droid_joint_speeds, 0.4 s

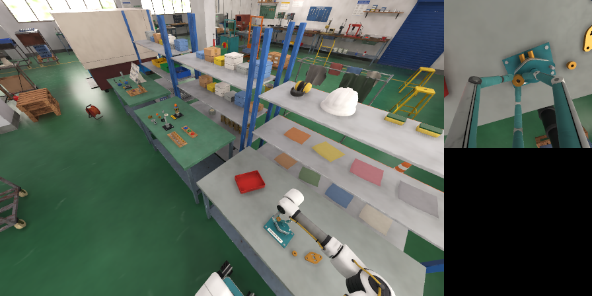R joints 82 17 -93 98 81 -86 -135, 549 47 967, 0 0 -100, -81 -59 0, 22, tips 0 -17 198, 17 7 199, -14 9 199. Torso joints 459. Base. Camera 39 52 1987, 49 50 -71, 71 -71 0

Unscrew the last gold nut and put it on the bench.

[0.00, -0.01, -0.01, -0.02, 0.01, 0.01, 0.11, 0.86, 0.000, -0.049, 0.015, 0.069, 0.035, 0.028, -0.063, 0.038, 0.028, 0.001, 0.000, 0.000, 0.000]
